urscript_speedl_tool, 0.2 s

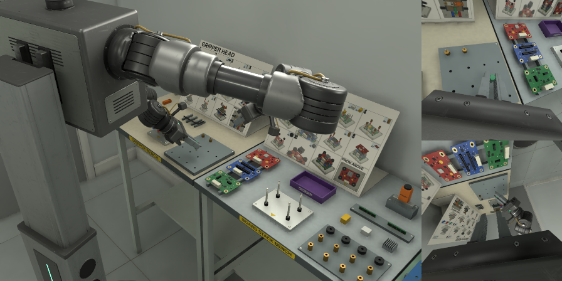R 85 667 1143, -46 71 54, -75 1 -66, 21. L -67 846 1281, 69 70 15, 26 -5 -96, 10. Base. Camera 1774, -1 54 84, 100 1 0

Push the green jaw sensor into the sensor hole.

speedl(in_tool([0.000, 0.000, 0.000, 0.00, 0.00, 0.00]), a=5) # right
rq_move(206) # right
speedl(in_tool([-0.002, -0.061, -0.071, 0.12, 0.07, -1.31]), a=5) # left
rq_move(255) # left
set_base([0.000, 0.000, 0.00])
